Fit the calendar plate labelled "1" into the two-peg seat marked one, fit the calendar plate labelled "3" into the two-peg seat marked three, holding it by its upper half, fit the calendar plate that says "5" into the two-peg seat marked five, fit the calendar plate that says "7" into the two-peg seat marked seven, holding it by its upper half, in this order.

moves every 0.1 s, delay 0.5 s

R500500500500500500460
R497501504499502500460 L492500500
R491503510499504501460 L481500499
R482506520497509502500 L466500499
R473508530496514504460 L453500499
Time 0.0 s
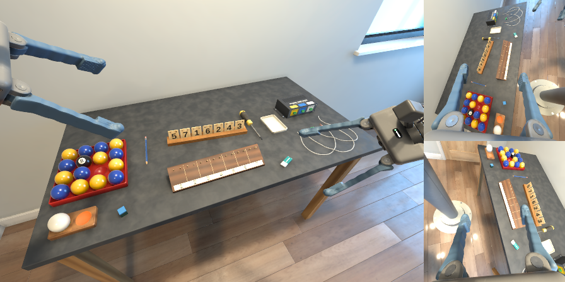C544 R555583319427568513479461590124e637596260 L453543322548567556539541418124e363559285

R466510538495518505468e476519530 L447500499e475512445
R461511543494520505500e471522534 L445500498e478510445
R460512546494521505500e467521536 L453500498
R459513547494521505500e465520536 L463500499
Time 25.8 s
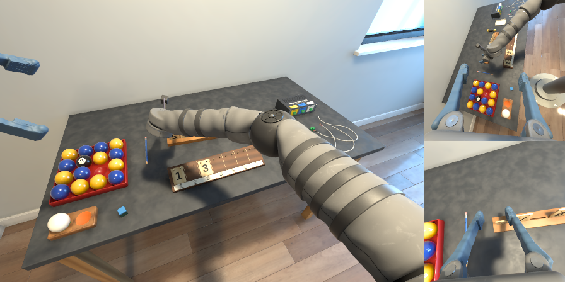C544 R449633407483569570597500524053e531565323 L423543321548567556539541418124e350565254

R506492496
R512496491
R517504487e522490507
R518511487e519490506
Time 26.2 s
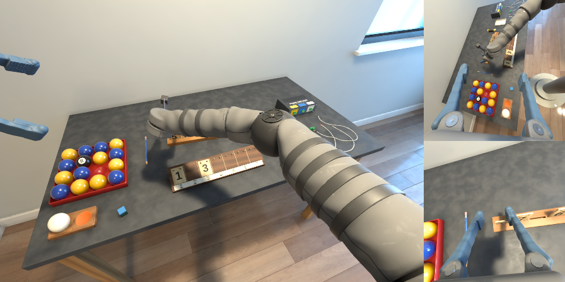C544 R449633407483569570597500524053e531565323 L423543321548567556539541418124e350565254

R513516491e510497503
R506520496e502505500
R502517500e498509499
R500511502
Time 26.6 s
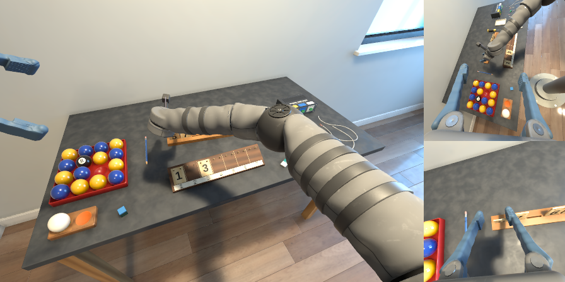C544 R451631405483569570597500524053e534563325 L424543321548567556539541418124e350565254

R500505502
hold
hold
hold
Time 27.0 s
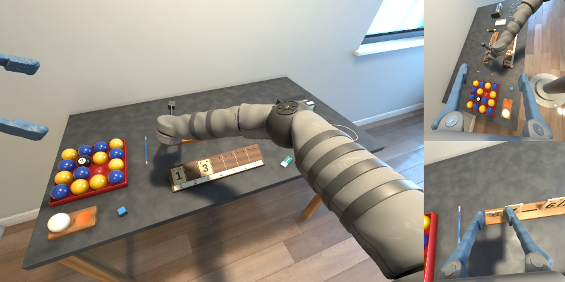C544 R455637402483569570597500524053e539561326 L423543321548567556539541418124e350565254

R500500500500500500488
hold
hold
hold
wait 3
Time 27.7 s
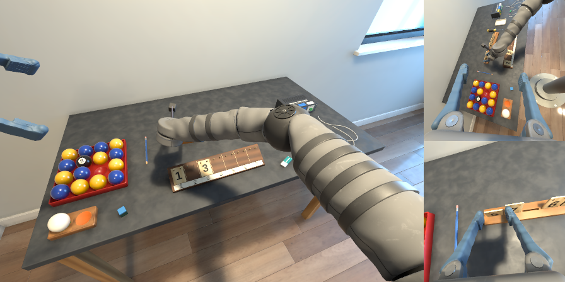C544 R455639403483569570597500524053e538563326 L423543321548567556539541418124e350565254

R500500500500500500496
hold
hold
R500494500
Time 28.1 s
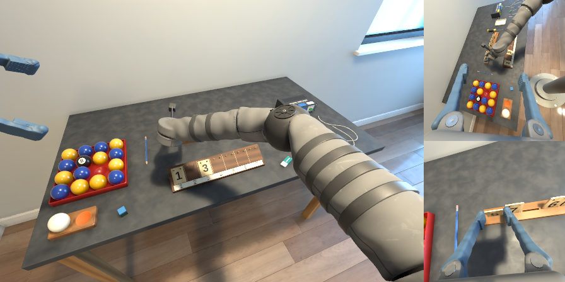C544 R455639403483569570597500524044e538563326 L423543321548567556539541418124e350565254

R500486500
R500473499498500500500
R501464496496500499500
R504456489491499497500
R510454481486498495500
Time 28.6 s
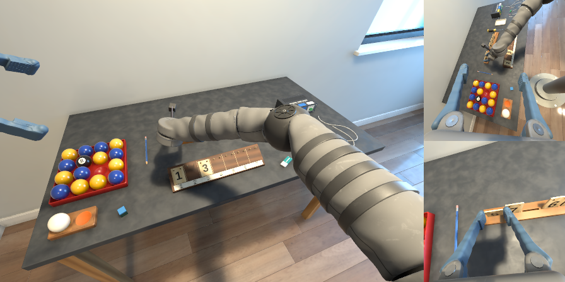C544 R455639403483569570597500524044e538563326 L423543321548567556539541418124e350565254

R525465475481497495500
R541481472480497494500
R553493474479497494500
R558497476479498494500
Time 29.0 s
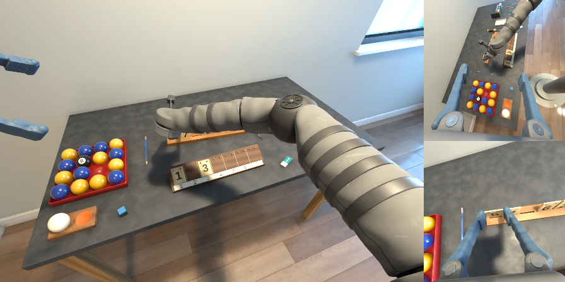C544 R456629402483571568597500524044e540558326 L423543321548567556539541418124e350565254

R560497479479498494500
R561498480479498494500
R561498480479497494500
R561500479479497494500
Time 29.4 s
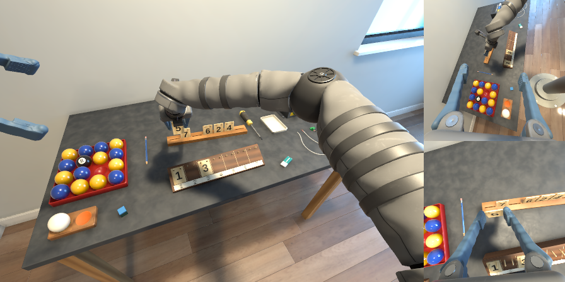C544 R463618395486583555596499527044e548545328 L423543321548567556539541418124e350565254

R561503476480498494500
R558507474480498494500
R550517469482498494500
R539527466485498495500
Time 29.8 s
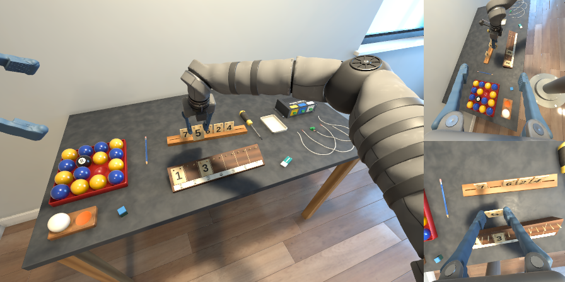C544 R486617386491595530595499530044e563540328 L423543321548567556539541418124e350565254

R526535469490499497500
R515536477
R506529489498500499500
R501521497
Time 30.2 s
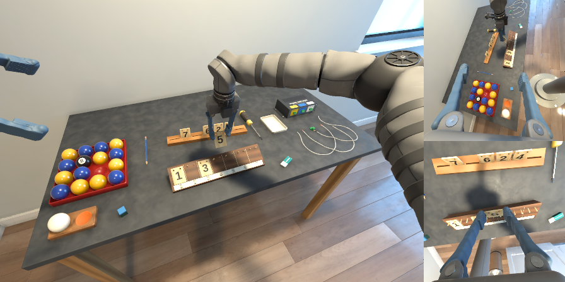C544 R507618378497600507594500533044e575538326 L424543321548567556539541418124e350565254

R499513502
R499508503
hold
hold
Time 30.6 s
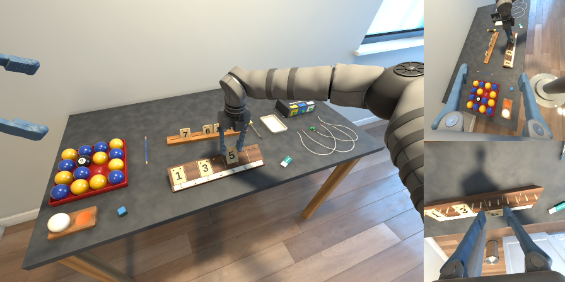C544 R516628369501600496594501534044e582542325 L423543321548567556539541418124e350565254

hold
R500500500
hold
hold
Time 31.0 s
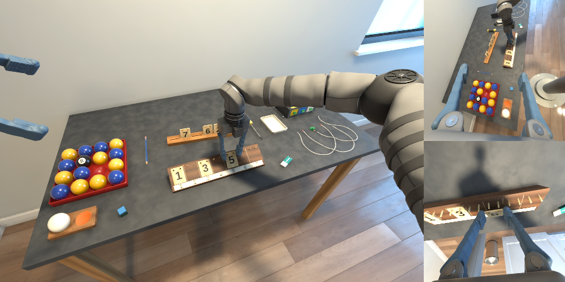C544 R516634369501600495594500534044e581545326 L423543321548567556539541418124e350565254

R500502501
R500503501501499501500
R500503502
R500503502
R499503502500500500500
hold
R499502501
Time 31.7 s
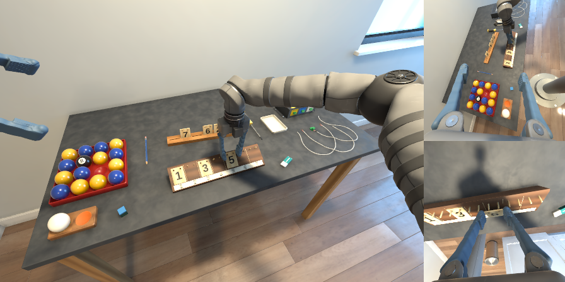C544 R516635369501600496594500534044e581546326 L423543321548567556539541418124e350565254

hold
hold
R500500500
hold
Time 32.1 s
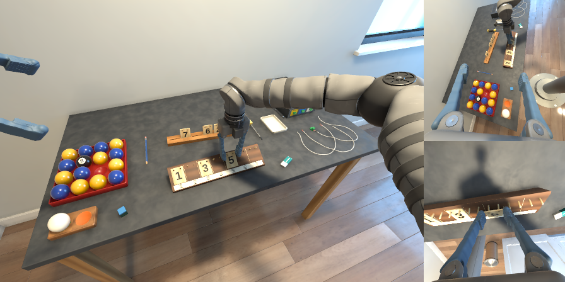C544 R516636370501600496594501535044e581546326 L423543321548567556539541418124e350565254

R500500500500500500510
R500500500500500500504
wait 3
R500500500
hold
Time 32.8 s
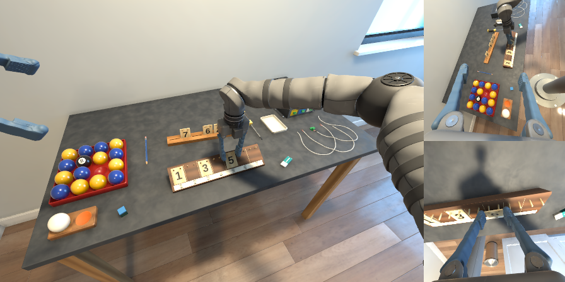C544 R516636370501600496594501535044e581547326 L423543321548567556539541418124e350565254

hold
hold
hold
R501494498
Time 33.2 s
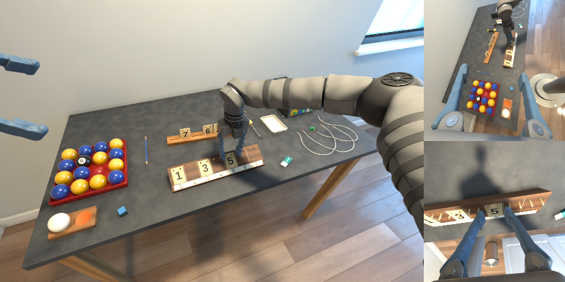C544 R516636370501600496594501535048e581547326 L424543321548567556539541418124e350565254

R501486496
R500476497503501501500
R496470502506501502500
R482476513512502503500
R466487524517502505500
R455499531520503506500
R451504534522503506500
R451506534522503507500
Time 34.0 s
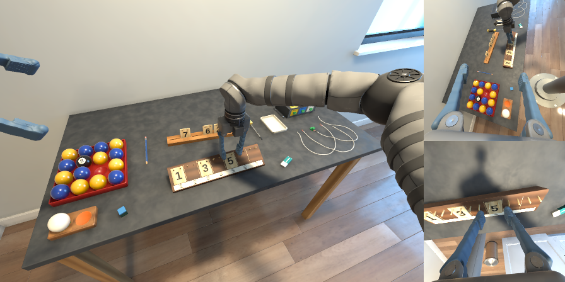C544 R516632369500600497594501535048e582544325 L423543321548567556539541418124e350565254

R450507534523503507500
R451508534523503507500
R451508534523503507500
R451509534523503507500
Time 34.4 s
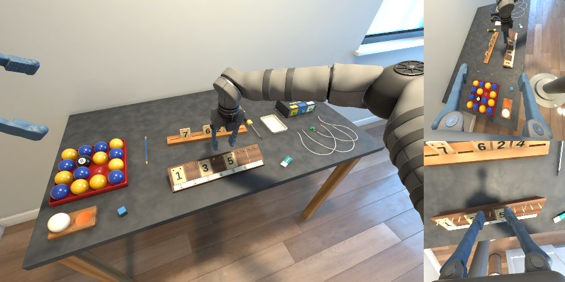C544 R506626376495599515595499532048e580542326 L423543321548567556539541418124e350565254

R453510534523503507500
R461512531520502506500
R472513526516501505500
R484511520511501503500
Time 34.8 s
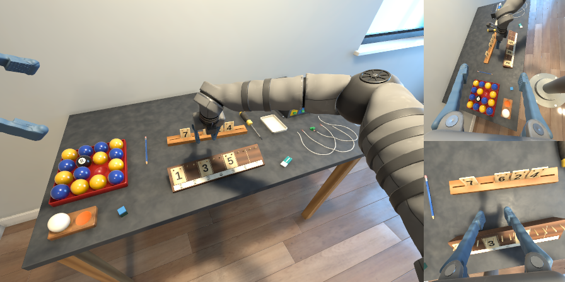C544 R489628388489591541596499528048e569547328 L424543321548567556539541418124e350565254

R492509513
R497506507
hold
hold
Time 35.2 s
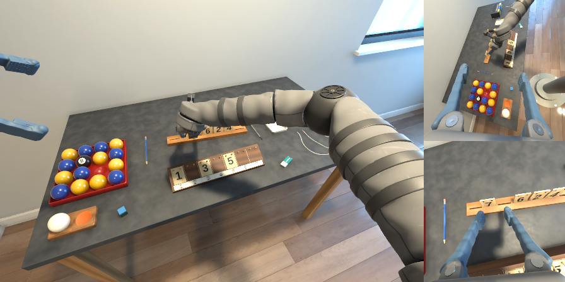C544 R473632399485576563597499525048e556556329 L423543321548567556539541418124e350565254

hold
R499506504500500500505
R498510508
R498511510
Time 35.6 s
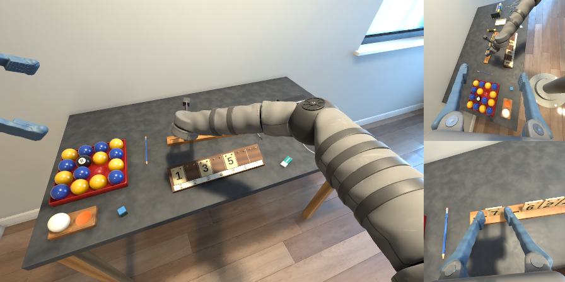C544 R468635405483570570597500524048e552561328 L423543321548567556539541418124e350565254

R498508508
hold
hold
hold
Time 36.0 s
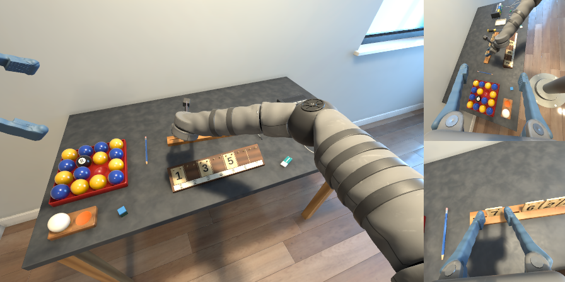C544 R468636405483570570597500524048e551562328 L424543321548567556539541418124e350565254

hold
hold
R500500501500500500488
hold
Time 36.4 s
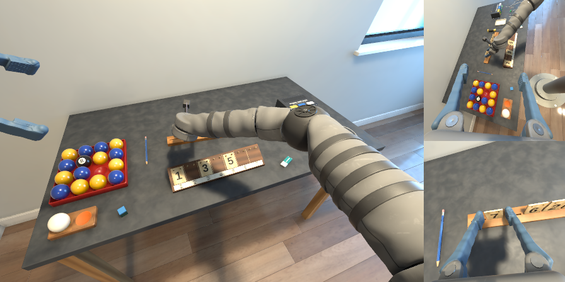C544 R468639408483570570597500524053e549565327 L424543321548567556539541418124e350565254

hold
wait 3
R500500500500500500496
hold
hold
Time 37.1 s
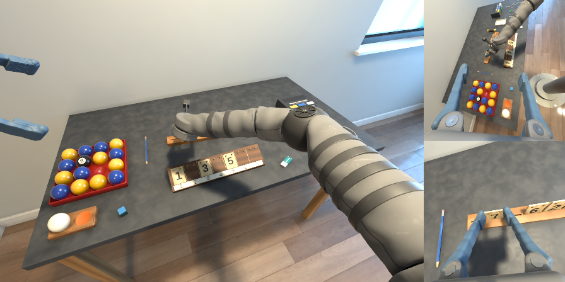C544 R467639408483570570597500524044e549565327 L423543321548567556539541418124e350565254

R500493500
R500484499
R500470497498500500500
R502460494496499499500e508467503
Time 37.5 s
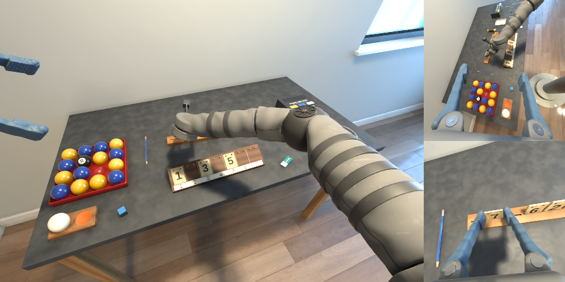C544 R467639408483570570597500524044e549565327 L423543321548567556539541418124e350565254

R509454486492499498500
R519457478488498496500
R535470475486498496500
R551484477485497495500
R562495481484497496500
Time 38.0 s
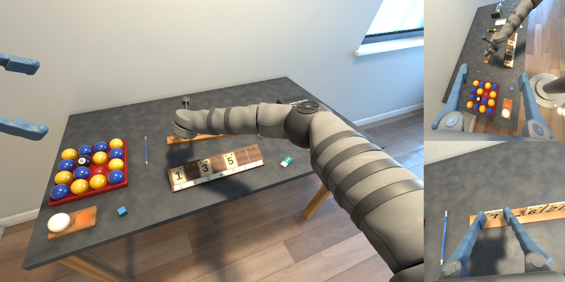C544 R467634408483570569597500524044e550562328 L423543321548567556539541418124e350565254

R567498484484497496500
R568498485484498496500
R568499486484498495500
R567499486484498495500
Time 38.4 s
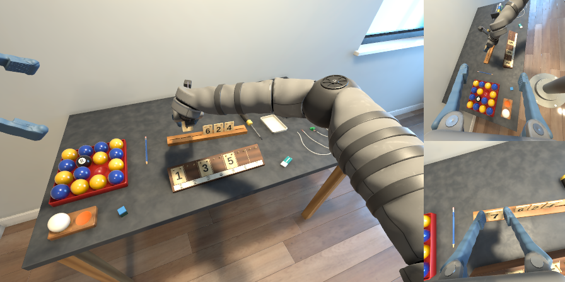C544 R473619402484578561597499526044e557548329 L423543321548567556539541418124e350565254

R567500485484498495500
R567503483484498495500
R566506480484497495500
R561513475485497495500
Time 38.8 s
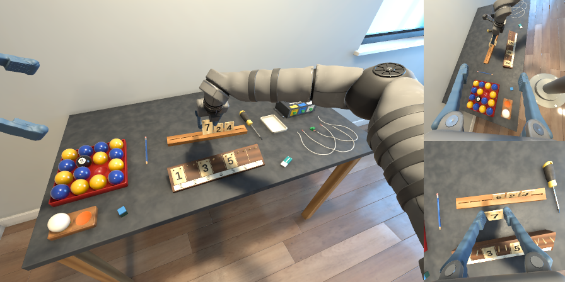C544 R496617396487588546596499529044e576543326 L423543321548567556539541418124e350565254

R553522470486498496500
R537532469490499497500
R522538473
R510534483
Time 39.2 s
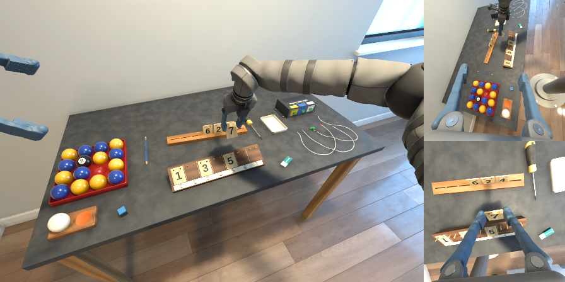C544 R519617391491595529595499532044e590540322 L424543321548567556539541418124e350565254

R503525495
R500516501
R498510503
hold
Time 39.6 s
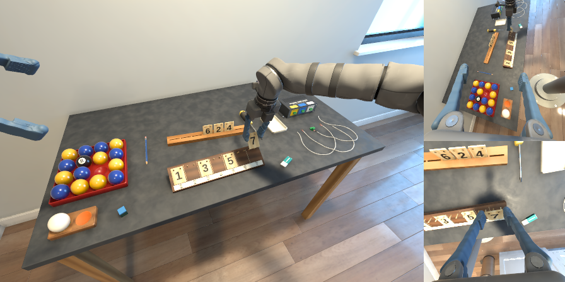C544 R538624382495599513594500534044e601541317 L424543321548567556539541418124e350565254

hold
hold
hold
R500501501
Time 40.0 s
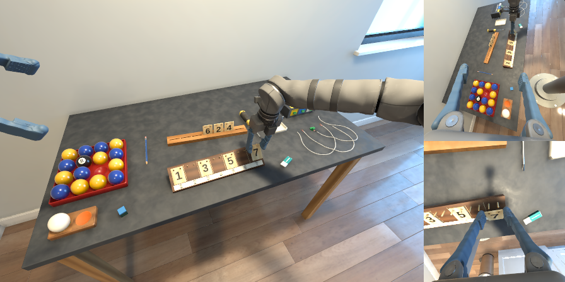C544 R540634378496599511594500534044e603546317 L423543321548567556539541418124e350565254

R500502502
R500503502
R499503502501500500500
R499503502
R499503502
hold
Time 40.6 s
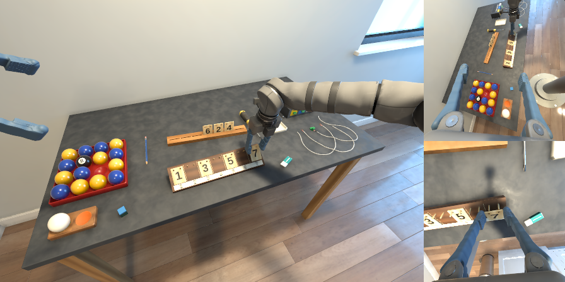C544 R540635378496599511594500534044e603546317 L423543321548567556539541418124e350565254

hold
hold
R500500500500500500510
R500500500500500500504
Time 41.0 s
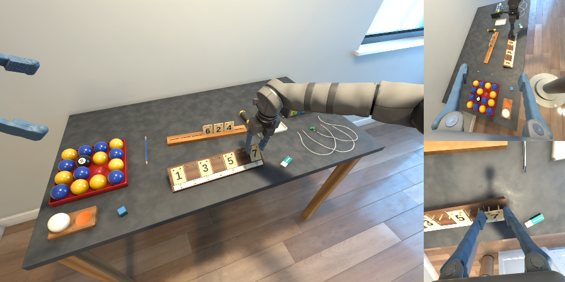C544 R540636379496599512594500534044e602547318 L423543321548567556539541418124e350565254

hold
hold
hold
hold
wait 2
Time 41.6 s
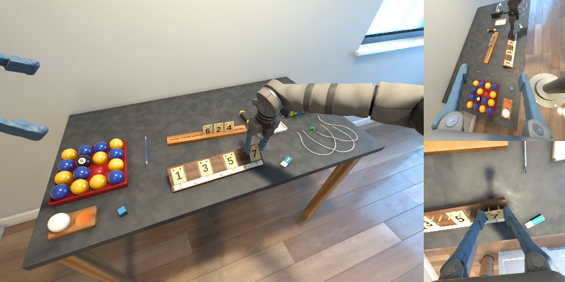C544 R540637379496599512594500534044e602547318 L423543321548567556539541418124e350565254

hold
R501494498
R502486496
R502477496
R501471497
R500463499
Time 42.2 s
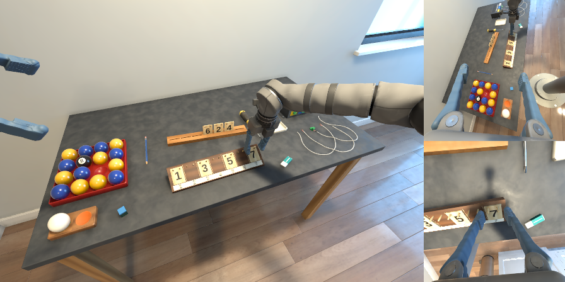C544 R540637379496599512594500534048e602547318 L423543321548567556539541418124e350565254

R500458500e500474496
R500462499
R500470499
R500480498
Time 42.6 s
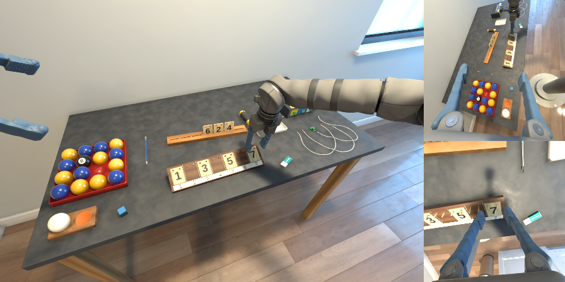C544 R540633378496599512594500534048e603545317 L423543321548567556539541418124e350565254

R500487499
R500493499
hold
hold
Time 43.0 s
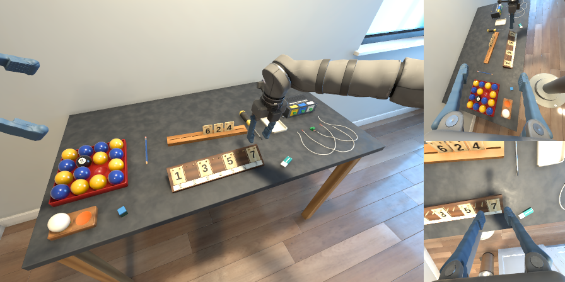C544 R540618378496599512594500534048e604537315 L423543321548567556539541418124e350565254

hold
hold
hold
hold
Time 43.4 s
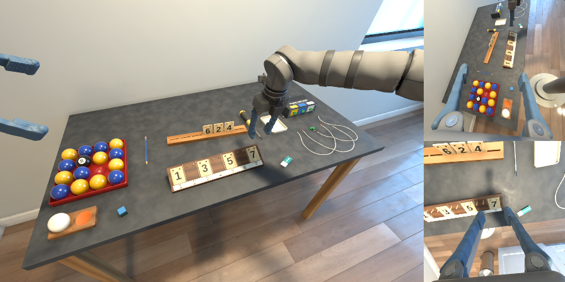C544 R540613377496599512594500534048e604534314 L423543321548567556539541418124e350565254

hold
hold
hold
hold
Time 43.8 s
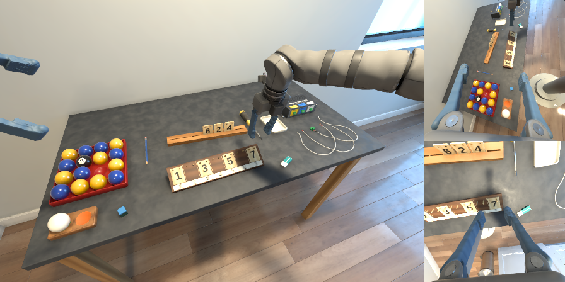C544 R540613377496599512594500534048e604534314 L423543321548567556539541418124e350565254

hold
hold
hold
hold
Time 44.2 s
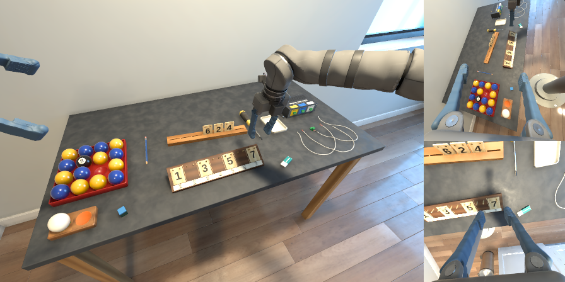C544 R540613377496599512594500534048e604534314 L423543321548567556539541418124e350565254

done
